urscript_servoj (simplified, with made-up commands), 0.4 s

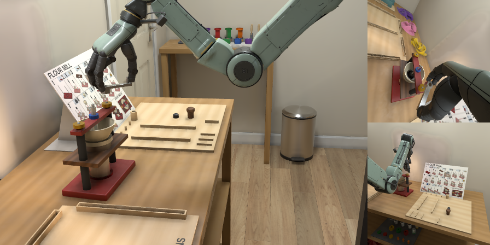R joints -42 36 98 17 -104 -36, 510 466 265, 13 -8 -99, 11 99 -7, 77, tips 20 10 149, 31 105 150, 8 106 150, -13 51 67. Torso joints 741. Base. Camera -524 1048 582, 73 -58 -36, -63 -77 -3
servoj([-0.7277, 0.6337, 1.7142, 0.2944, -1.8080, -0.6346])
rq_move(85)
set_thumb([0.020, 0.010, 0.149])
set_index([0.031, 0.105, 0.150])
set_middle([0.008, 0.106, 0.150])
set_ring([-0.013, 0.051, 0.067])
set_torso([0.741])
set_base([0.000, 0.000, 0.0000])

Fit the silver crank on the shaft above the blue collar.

servoj([-0.9397, 0.6900, 1.6828, -0.0073, -1.8125, -0.3110])
rq_move(118)
set_thumb([0.021, 0.037, 0.146])
set_index([0.030, 0.092, 0.150])
set_middle([0.008, 0.091, 0.148])
set_ring([-0.013, 0.050, 0.068])
set_base([0.000, 0.000, -0.0001])
